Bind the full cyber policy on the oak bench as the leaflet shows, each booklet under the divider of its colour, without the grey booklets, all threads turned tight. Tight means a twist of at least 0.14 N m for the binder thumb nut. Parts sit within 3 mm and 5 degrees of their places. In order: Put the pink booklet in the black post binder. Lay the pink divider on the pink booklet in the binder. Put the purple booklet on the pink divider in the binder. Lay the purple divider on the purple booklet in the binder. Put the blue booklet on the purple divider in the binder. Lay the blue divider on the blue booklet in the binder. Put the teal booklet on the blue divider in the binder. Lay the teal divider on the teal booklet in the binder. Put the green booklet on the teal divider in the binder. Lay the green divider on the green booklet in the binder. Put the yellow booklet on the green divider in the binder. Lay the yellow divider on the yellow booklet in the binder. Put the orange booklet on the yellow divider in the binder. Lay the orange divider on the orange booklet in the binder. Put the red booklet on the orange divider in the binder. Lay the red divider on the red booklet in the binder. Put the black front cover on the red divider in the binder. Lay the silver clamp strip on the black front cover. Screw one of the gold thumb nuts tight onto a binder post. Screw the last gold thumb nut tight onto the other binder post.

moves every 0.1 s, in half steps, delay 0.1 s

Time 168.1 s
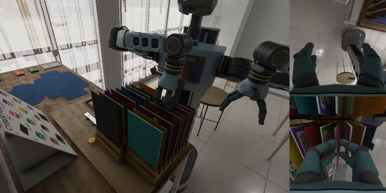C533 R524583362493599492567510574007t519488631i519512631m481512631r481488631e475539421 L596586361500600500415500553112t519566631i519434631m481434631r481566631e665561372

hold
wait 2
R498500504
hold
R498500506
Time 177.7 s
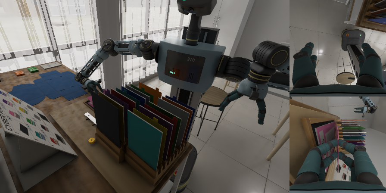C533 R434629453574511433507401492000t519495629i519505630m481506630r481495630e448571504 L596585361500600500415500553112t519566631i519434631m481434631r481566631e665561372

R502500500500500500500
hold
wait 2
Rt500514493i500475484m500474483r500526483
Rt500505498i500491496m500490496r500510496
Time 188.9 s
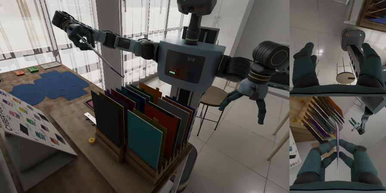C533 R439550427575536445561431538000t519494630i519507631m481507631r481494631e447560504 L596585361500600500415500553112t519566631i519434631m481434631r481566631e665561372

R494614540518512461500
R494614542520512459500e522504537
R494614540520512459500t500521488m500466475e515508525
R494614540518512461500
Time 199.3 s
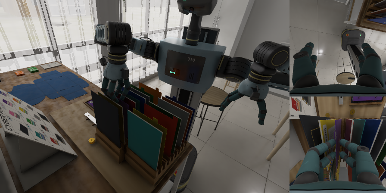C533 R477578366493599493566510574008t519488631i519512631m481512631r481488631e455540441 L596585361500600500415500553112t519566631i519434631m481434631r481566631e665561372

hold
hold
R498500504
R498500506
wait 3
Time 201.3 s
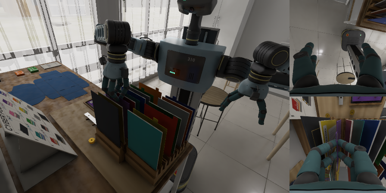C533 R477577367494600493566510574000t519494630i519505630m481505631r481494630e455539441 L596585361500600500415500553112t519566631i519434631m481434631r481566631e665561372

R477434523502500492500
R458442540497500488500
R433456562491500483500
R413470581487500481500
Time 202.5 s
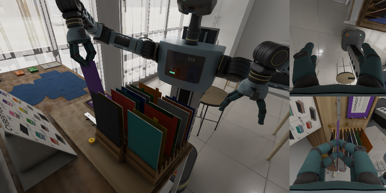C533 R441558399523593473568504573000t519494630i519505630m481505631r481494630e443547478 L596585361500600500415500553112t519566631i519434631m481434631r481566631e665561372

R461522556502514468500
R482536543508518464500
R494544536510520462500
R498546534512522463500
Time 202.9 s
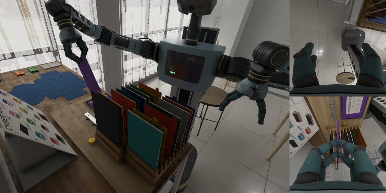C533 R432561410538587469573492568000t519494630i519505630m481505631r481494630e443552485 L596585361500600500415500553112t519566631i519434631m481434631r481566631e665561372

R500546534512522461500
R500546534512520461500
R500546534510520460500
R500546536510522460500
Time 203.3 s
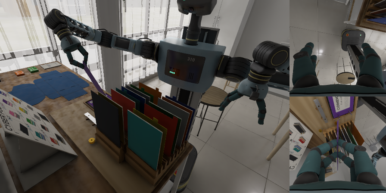C533 R432569416554578468577470556000t519494630i519505630m481505631r481494630e443556491 L596585361500600500415500553112t519566631i519434631m481434631r481566631e665561372

R500546536512522461500
R500546536512522461500
R500548534512520461500
R500548534512522461500
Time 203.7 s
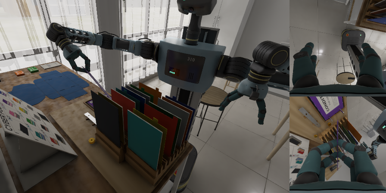C533 R432577422567566465574448543000t519494630i519505630m481505631r481494630e444560497 L596585361500600500415500553112t519566631i519434631m481434631r481566631e665561372

R500548534510522460500
R500546536510522460500
R502548536512520461500
R502548536512520461500
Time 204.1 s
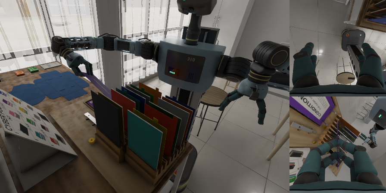C533 R432586427576550459563429530000t519494630i519505630m481505631r481494630e446563502 L596585361500600500415500553112t519566631i519434631m481434631r481566631e665561372

R502548534512522461500
R500548534512522463500
R502546534512522463500
R502546536510520462500
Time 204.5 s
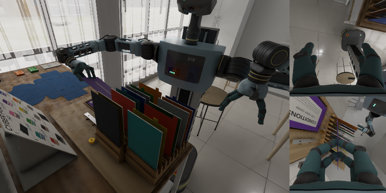C533 R432594433581534452547413517000t519494630i519505630m481505631r481494630e448565506 L596585361500600500415500553112t519566631i519434631m481434631r481566631e665561372

R502546536510522460500t500520488i500470478m500466474r500532476
R502548536510522460500
R502548534512522461500
R504548534512520463500
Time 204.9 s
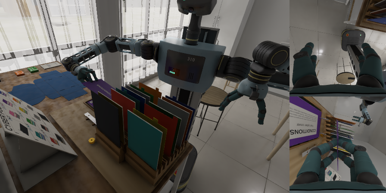C533 R432602439580518443526404506000t519494630i519505630m481505631r481494630e450566508 L596585361500600500415500553112t519566631i519434631m481434631r481566631e665561372

R504548530510518468500
R505544524507514476500
R503536514505508484500
R502526506
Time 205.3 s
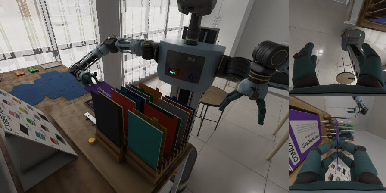C533 R433610444575505434506400499000t519495630i519505630m481505631r481494630e450567508 L596585361500600500415500553112t519566631i519434631m481434631r481566631e665561372

hold
hold
hold
hold
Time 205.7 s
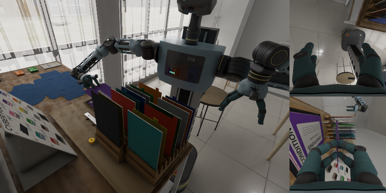C533 R433614445574503433502400498000t519495630i519505630m481505631r481494630e449568507 L596585361500600500415500553112t519566631i519434631m481434631r481566631e665561372

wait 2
R504498500
hold
R504498500
hold
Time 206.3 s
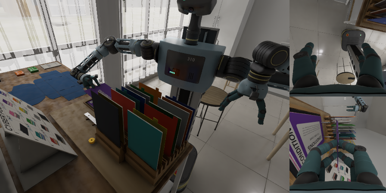C533 R433614445574504433503400498000t519495630i519505630m481505631r481494630e449568507 L596585361500600500415500553112t519566631i519434631m481434631r481566631e665561372

hold
R502502506
R501504514
R499510524502502502500
R498512528504502504500
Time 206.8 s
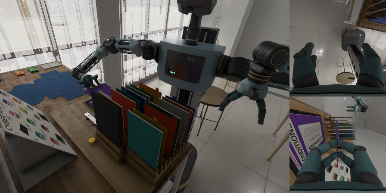C533 R433614446574504433503400497000t519495630i519505630m481505631r481494630e449568507 L596585361500600500415500553112t519566631i519434631m481434631r481566631e665561372

R498512528
R499508522
R499506514502500502500
R502508506
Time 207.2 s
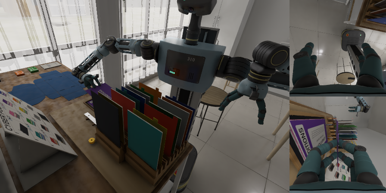C533 R432617450574506433504400496000t519495630i519505630m481505631r481494630e450568508 L596585361500600500415500553112t519566631i519434631m481434631r481566631e665561372

R502528502
R504548500
R502544500
R502526500
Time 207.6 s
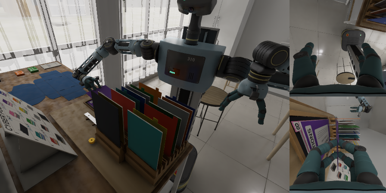C533 R432622451574507433505400495000t519495630i519505630m481505631r481494630e448569506 L596585361500600500415500553112t519566631i519434631m481434631r481566631e665561372

hold
hold
hold
R502502500
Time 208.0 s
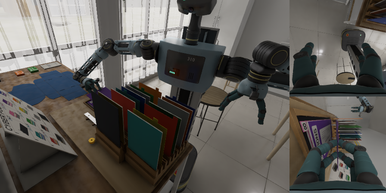C533 R432624451574507433505400495000t519495630i519505630m481505631r481494630e448571504 L596585361500600500415500553112t519566631i519434631m481434631r481566631e665561372

R502506500
R502514500
R502518500
R502520502
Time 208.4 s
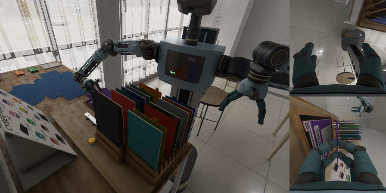C533 R432626451574507433505400495000t519495630i519505630m481505631r481494630e447571503 L596585361500600500415500553112t519566631i519434631m481434631r481566631e665561372

R502518502502500502500
R502512500
R502506500504500504500
R504502500t500519489m500466473r500532475
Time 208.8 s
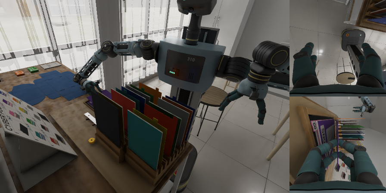C533 R432629451574508433506400494000t519495630i519506630m481505631r481494630e447573501 L596585361500600500415500553112t519566631i519434631m481434631r481566631e665561372

hold
hold
hold
Rt500510495i500483491m500481489r500518490
Rt500501500i500501500m500499500r500499500
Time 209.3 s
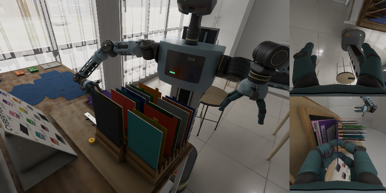C533 R432629451574510433507401493000t519495630i519506630m481505631r481495630e447572501 L596585361500600500415500553112t519566631i519434631m481434631r481566631e665561372

Rt500498500i500502500m500502500r500498500
Rt500496500i500503500m500503500r500496500
hold
hold
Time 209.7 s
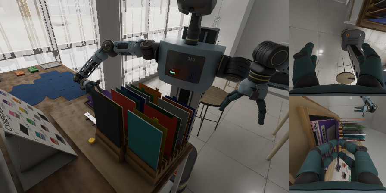C533 R432629451574510433507401493000t519493630i519509631m481509632r481493630e447572501 L596585361500600500415500553112t519566631i519434631m481434631r481566631e665561372

Rm500500499
Rt500497500
R502502500500500500500t500496501r500496501
R502502500504500504500
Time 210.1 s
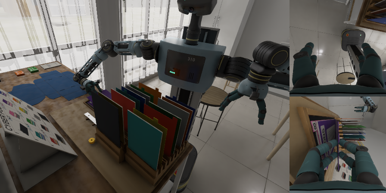C533 R432629451574511433508401493001t519493629i519510631m481510631r481492630e447572502 L596585361500600500415500553112t519566631i519434631m481434631r481566631e665561372

R504502498509500513500t500495502
R506502498519500521500t500496501
R506500498524500529500t500496501r500497501
R506500498530500534500r500498500
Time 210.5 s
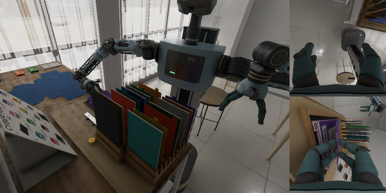C533 R433630450572522435516403485004t519489630i519510631m481509631r481490630e448570505 L596585361500600500415500553112t519566631i519434631m481434631r481566631e665561372

R504498498530498536500t500501500r500501500
R502496500530498536500t500503499
R492496508524500529500
R479496519519500523500
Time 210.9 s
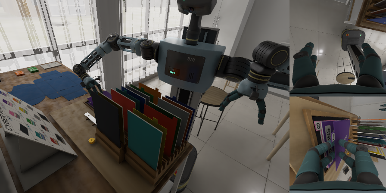C533 R433630450565549442536413467004t519490630i519510631m481509631r481490630e453564514 L596585361500600500415500553112t519566631i519434631m481434631r481566631e665560372

R468494528511500513500
R464484534t500501500
R475466523502494506500
R496442500499488512500t500499501i500501500m500502500r500499500
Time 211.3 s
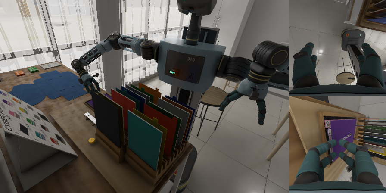C533 R427629455561557445543418462003t519491630i519510631m481509631r481490630e455563516 L596585361500600500415500553112t519566631i519434631m481434631r481566631e665561372

R521424473499476520500t500498501
R543416450496466528500i500502500r500498500e515492519
R555414437496460532500t500498501e507500510
R560416429496456534500r500499501
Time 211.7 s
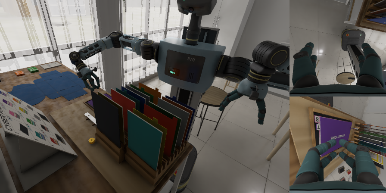C533 R431616450561565454558425470005t519489631i519511631m481511631r481489630e457561518 L596585361500600500415500553112t519566631i519434631m481434631r481566631e665561372

R560416427498456536500
R562418427498456536500m500501500
R564416427496456536500
R564418427496456536500
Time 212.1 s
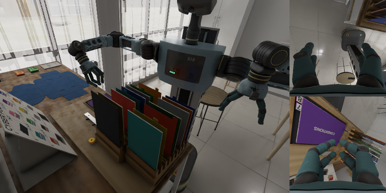C533 R441602437555578470579440489007t519488631i519512631m481512631r481488631e456561517 L596585361500600500415500553112t519566631i519434631m481434631r481566631e665560372

R564418429496456536500
R564418429496456534500
R564418429496456534500
R564418429498456536500
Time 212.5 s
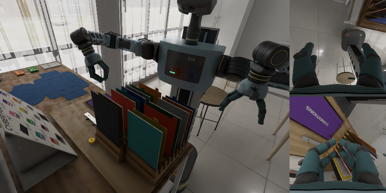C533 R452588425543589482590459513007t519488631i519512631m481512631r481488631e449561507 L596585361500600500415500553112t519566631i519434631m481434631r481566631e665560372

R564418429498456536500
R564418429498456536500
R568424426496456534500e485462371
R574434422496458534500e501440376
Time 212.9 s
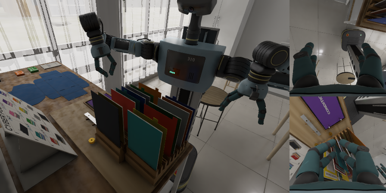C533 R462574412525596490590480538007t519488631i519512631m481512631r481488631e442559486 L596585361500600500415500553112t519566631i519434631m481434631r481566631e665560372

R585454416496460532500e516422387
R597476409498462530500e530414391
R605494404498464528500e544414392
R610504400496466528500e556428385
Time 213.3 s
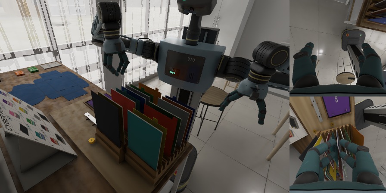C533 R477566396508600494580497560007t519488631i519512631m481512631r481488631e443547465 L596585361500600500415500553112t519566631i519434631m481434631r481566631e665561372

R603518407497470524500e558452391
R590534421495476520500
R569550442495484512500
R544558462
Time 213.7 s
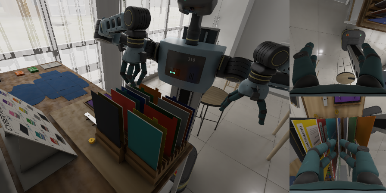C533 R494570380494600493568509573007t519488631i519512631m481512631r481488631e453537445 L596586361500600500415500553112t519566631i519434631m481434631r481566631e665560372

R523556481
R506550494
R500538500
R500526502
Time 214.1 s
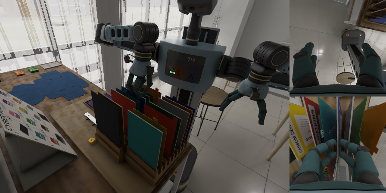C533 R498579376493599492567511574007t519488631i519512631m481512631r481488631e456539439 L596585361500600500415500553112t519566631i519434631m481434631r481566631e665561372

R500514504
R500506504500500500500
hold
hold
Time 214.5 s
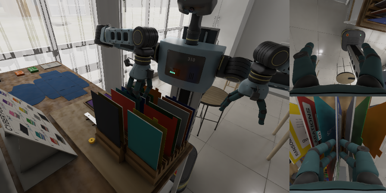C533 R498582376493599492567511574007t519488631i519512631m481512631r481488631e455540439 L596585361500600500415500553112t519566631i519434631m481434631r481566631e665561372

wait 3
R498500504
hold
R498500504
hold
hold
Rt500505500i500496501m500496501r500506500
hold
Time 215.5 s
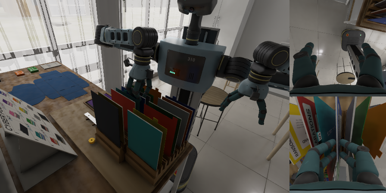C533 R498582376493599492567511574007t519488631i519512631m481512631r481488631e455541440 L596585361500600500415500553112t519566631i519434631m481434631r481566631e665561372

Rt500505500r500506500
Rt500501500i500499500m500497500r500501500
Rt500509496i500485493m500486493r500514493
Rt500518490i500472483m500473483r500527483
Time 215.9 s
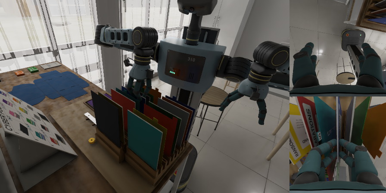C533 R498582376493599492567511574002t519492632i519510632m481510632r481492632e455541440 L596585361500600500415500553112t519566631i519434631m481434631r481566631e665561372

Rt500524484i500465474m500465474r500535473
Rt500523485i500466475m500467476r500534474
R500492504
R498482504502500498500t500522486i500467476r500534475
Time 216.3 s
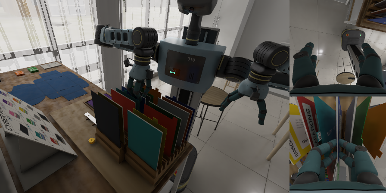C533 R498582376493599492567510574000t519494630i519507631m481507630r481494631e455541440 L596585361500600500415500553112t519566631i519434631m481434631r481566631e665561372

R498464504
R496446504504500496500
R485434513504500492500
R466434530501500490500
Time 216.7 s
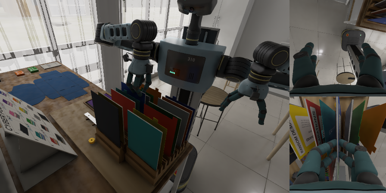C533 R497575377495600494567508574000t519494630i519507631m481507630r481494631e456539440 L596586361500600500415500553112t519566631i519434631m481434631r481566631e665561372

R441446553495500488500
R418460576491500485500
R403468589487500483500
R397474595487500483500
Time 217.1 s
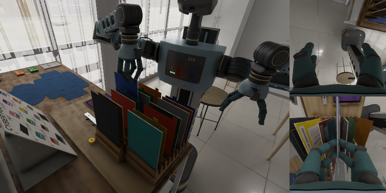C533 R487566386503599490567505574000t519494630i519507631m481507630r481494631e450539450 L596586361500600500415500553112t519566631i519434631m481434631r481566631e665561372

R397476595487500483500
R397476595487500483500
R397474595487500483500
R397474595487500485500
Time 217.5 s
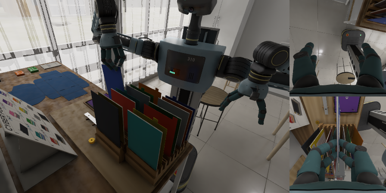C533 R469562402514597481568505573000t519494630i519507631m481507630r481494631e443546472 L596585361500600500415500553112t519566631i519434631m481434631r481566631e665561372

R397476595487500485500
R399476595487500485500
R405482589489502481500
R418492578491504477500
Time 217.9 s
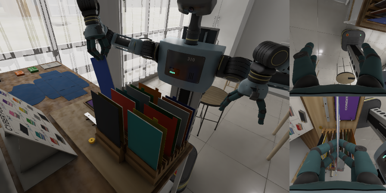C533 R451557418523593472568505573000t519494630i519507631m481507630r481494631e443553491 L596585361500600500415500553112t519566631i519434631m481434631r481566631e665561372

R435508557497510474500
R456526538504514468500
R473538521508518464500
R483546515512520461500
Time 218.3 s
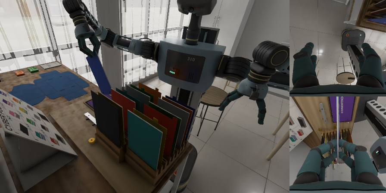C533 R441559427538587469572493569000t519494630i519507631m481507630r481494631e446557499 L596585361500600500415500553112t519566631i519434631m481434631r481566631e665561372

R485548511512522461500
R485548513512522461500
R485548511512522461500
R487548511510522458500
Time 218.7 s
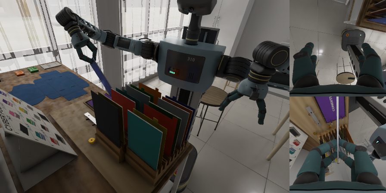C533 R438568429554578469576470558000t519494630i519507631m481507630r481494631e447559502 L596585361500600500415500553112t519566631i519434631m481434631r481566631e665561372

R487548511510522458500
R487548513510522460500
R487548513512520461500
R487550513512520461500t500521487i500466475m500467476
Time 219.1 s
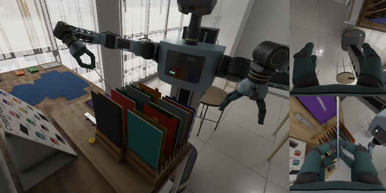C533 R436576431568565465573448545000t519494630i519507631m481507631r481494631e448561505 L596585361500600500415500553112t519566631i519434631m481434631r481566631e665561372

R487550511512522459500
R487550511512522459500
R487548513510522460500
R487548513510520460500
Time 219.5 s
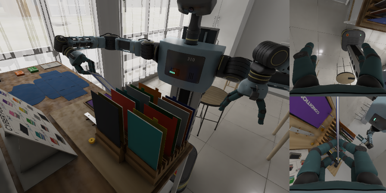C533 R433585433578548460561428532000t519494630i519507631m481507631r481494631e448563505 L596585361500600500415500553112t519566631i519434631m481434631r481566631e665561372

R489548513510522460500
R489550511512522459500
R489550511512522459500
R489548511512520459500
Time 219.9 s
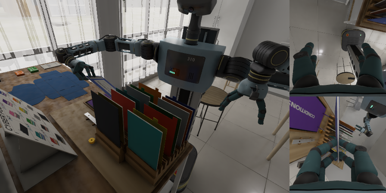C533 R431593435582531452545413520000t519494630i519507631m481507631r481494631e448564505 L596585361500600500415500553112t519566631i519434631m481434631r481566631e665561372

R489548511510520460500
R489548513510520460500
R489550513510522460500
R491550514512522461500
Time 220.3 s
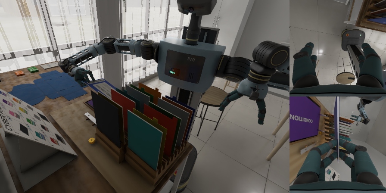C533 R429602436581514443523403510000t519494630i519507631m481508631r481494631e447567503 L596585361500600500415500553112t519566631i519434631m481434631r481566631e665561372

R491548512510520462500
R493548510510516468500
R496542506507510478500e491516475
R500532504503506488500
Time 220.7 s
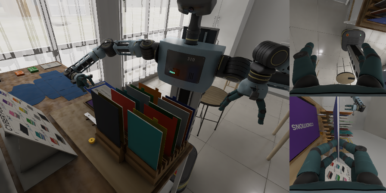C533 R427610438575500434502400502000t519494630i519507631m481508631r481494630e446570500 L596585361500600500415500553112t519566631i519434631m481434631r481566631e665561372

R502518502t500520488m500466475
hold
hold
hold
